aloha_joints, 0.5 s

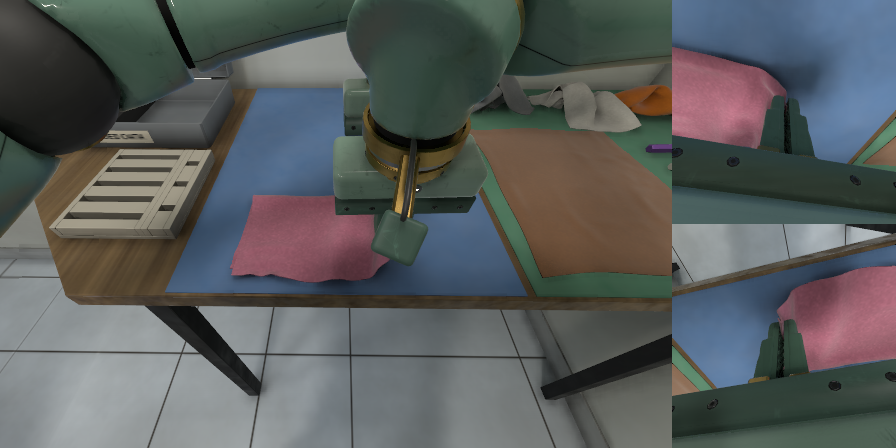R joints 142 24 -93 117 -108 107 -121, 501 -57 53, 12 -3 -99, 0 100 -3, 3. L joints 133 -4 -91 62 -110 119 28, 600 -66 51, -12 -2 -99, 1 -100 2, 3. Torso joints 36. Base. Head 0 49. Camera 308 0 294, 66 0 -75, 0 -100 0
[2.316, -0.072, -1.581, 1.089, -1.922, 2.085, 0.484, 0.03, 2.479, 0.412, -1.618, 2.049, -1.893, 1.869, -2.114, 0.03, 0.036, 0.000, 0.000, 0.000, 0.000, 0.848]

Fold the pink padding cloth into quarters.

[2.331, 0.082, -1.518, 1.238, -1.892, 2.069, 0.505, 0.00, 2.560, 0.260, -1.625, 1.903, -1.852, 1.956, -2.168, 0.00, 0.036, 0.000, 0.000, 0.000, 0.000, 0.847]
